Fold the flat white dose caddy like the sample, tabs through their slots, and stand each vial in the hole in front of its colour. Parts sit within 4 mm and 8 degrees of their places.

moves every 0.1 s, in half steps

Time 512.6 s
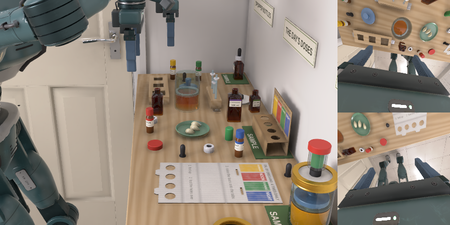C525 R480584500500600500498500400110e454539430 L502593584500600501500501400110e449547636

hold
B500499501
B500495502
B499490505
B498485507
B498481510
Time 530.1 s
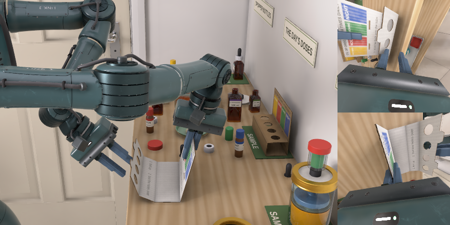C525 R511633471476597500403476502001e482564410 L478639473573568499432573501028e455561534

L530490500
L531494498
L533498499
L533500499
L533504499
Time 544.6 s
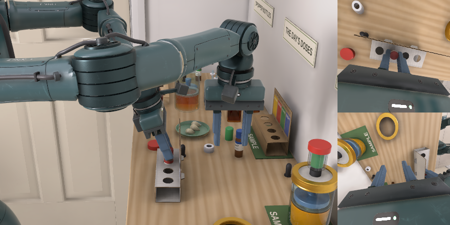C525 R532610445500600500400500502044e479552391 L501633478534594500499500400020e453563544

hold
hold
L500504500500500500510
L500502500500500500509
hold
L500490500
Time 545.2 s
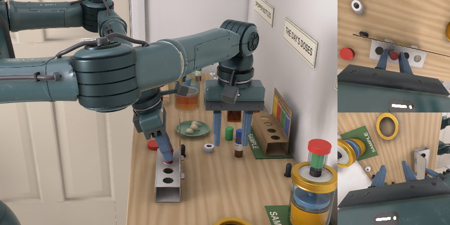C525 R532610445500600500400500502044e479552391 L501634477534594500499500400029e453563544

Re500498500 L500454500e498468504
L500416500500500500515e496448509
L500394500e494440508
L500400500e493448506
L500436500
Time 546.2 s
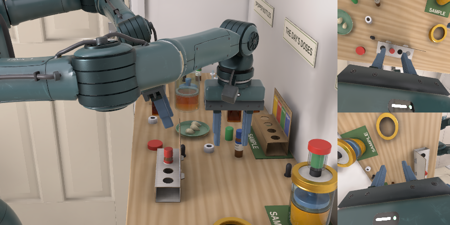C525 R532610445500600500400500502044e479552391 L501611478534594500499500400044e452550545

B503510492
B506517485
B509523480
B511529476
B512532473
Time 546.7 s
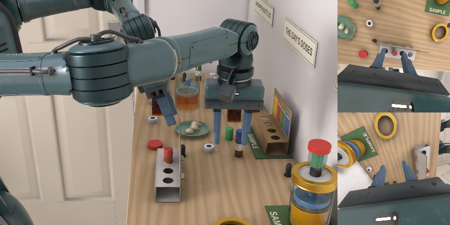C525 R532610446500600500400500508044e476552396 L503611481534594498493500400044e458550551

B513534471
B513534470
B512533471
B511530474
B510526478
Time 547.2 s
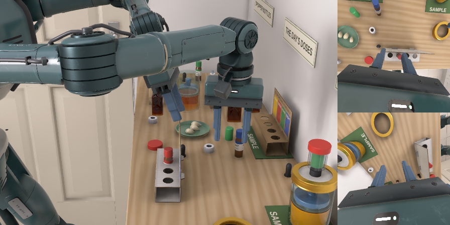C525 R532610449500600500402500518044e472552404 L507611487534594494483500402044e469550561

B508521483
B505514488
B502507494
hold
hold
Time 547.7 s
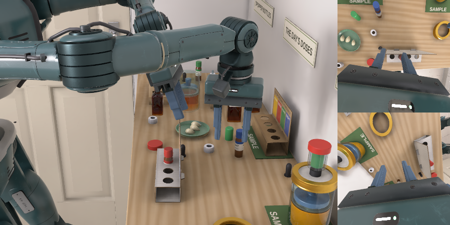C525 R532610450500600500402500521044e471552408 L508611488533594493480500402044e474550564

hold
hold
R503502523495476497500 L498500547
R507506546491452492500 L499500594
R508508561489440492500 L500500618
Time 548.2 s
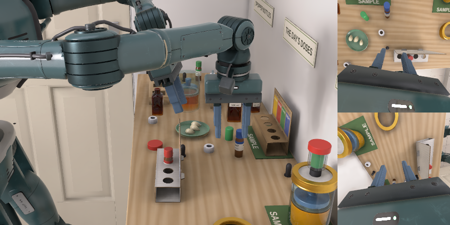C525 R533611456503600497400503499044e472551411 L508611500533594493480500402044e472550573

R508508559489440492500 L498500616e464498603
R511508555490440490500 L497500614e454494603
R510506557490440490500 L497498614e449500596
R508506559489440492500 L496500616e441502594
R510506559489440492500 L498500616
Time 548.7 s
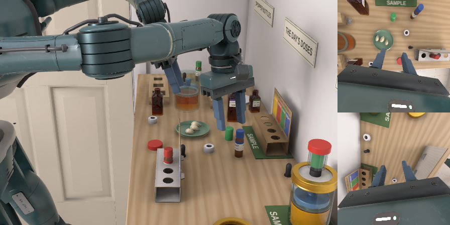C525 R536612471514599492416508447044e475551421 L507611530533594493480499402044e460550600

R510508559489440492500 L499500614
R510506559490440490500 L498500606
R508506559490440490500 L498500567
R508506559489440492500 L499500524
R510508559489440492500
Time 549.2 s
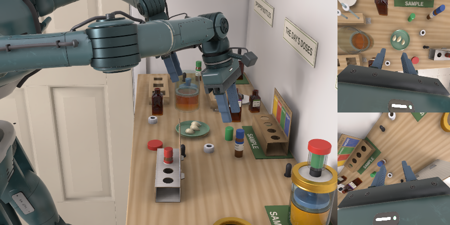C525 R538614487526596494457506410044e477552431 L507611548533594493480499402044e447552614

R510508561490440490500
R509506563490440490500
R508504557489444492500
R505504536493464494500
hold
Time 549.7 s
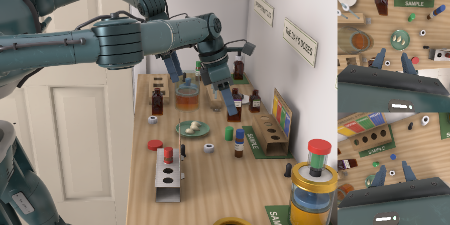C525 R540615500534594499499500400044e478554440 L507611548533594493480500402044e447552614

L500500500
hold
R502504500500500500488
R512532501
R522562501
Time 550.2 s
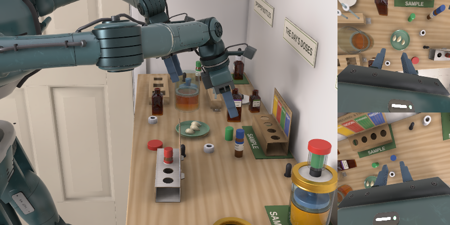C525 R541618500534594500499500400033e478555440 L507611548533594493480500402044e447552614

R528578502
R528574502
R520560500
R515542499500500500484
R508522500
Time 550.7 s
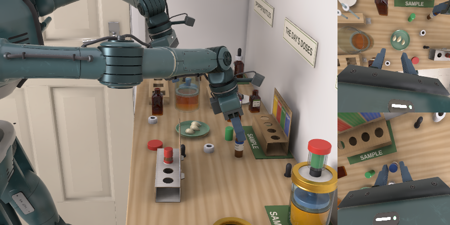C525 R547635500534594499499499400032e478566447 L507611548533594493480500402044e447552614

R504508501
R502502500
hold
hold
R500502500502500500494
hold
